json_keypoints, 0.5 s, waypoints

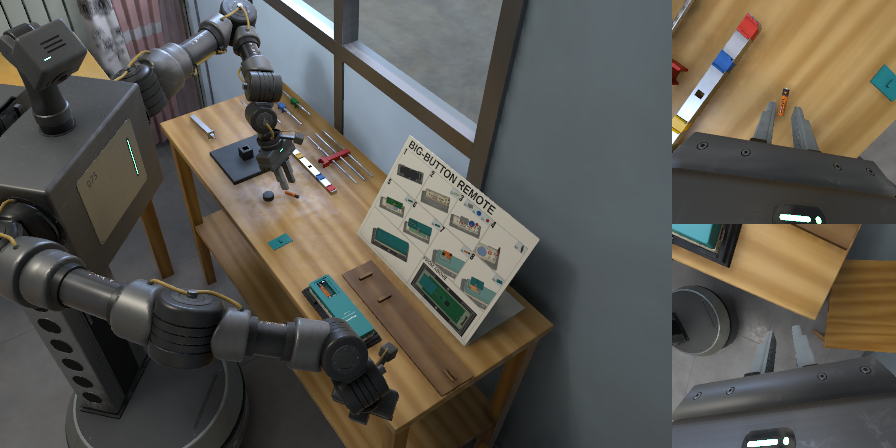R 710 -238 80, 5 34 -94, 99 -15 0, 24. L 370 393 47, 31 -9 -95, -29 -96 -1, 23. Base. Camera 766 -790 1133, -15 69 -71, 98 21 0
{"right": {"points": [704.2, -278.5, 193.1, 688.5, -235.0, 80.2, 732.3, -241.6, 80.3]}, "left": {"points": [332.2, 404.0, 160.7, 363.4, 372.8, 47.0, 375.7, 414.2, 47.2]}, "base": [0.0, 0.0, 0.000]}

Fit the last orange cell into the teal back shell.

{"right": {"points": [704.0, -278.4, 193.4, 688.3, -234.8, 80.5, 732.1, -241.4, 80.6]}, "left": {"points": [331.4, 406.1, 130.6, 362.5, 373.7, 17.2, 375.1, 415.0, 17.1]}, "base": [0.1, 0.0, 0.000]}
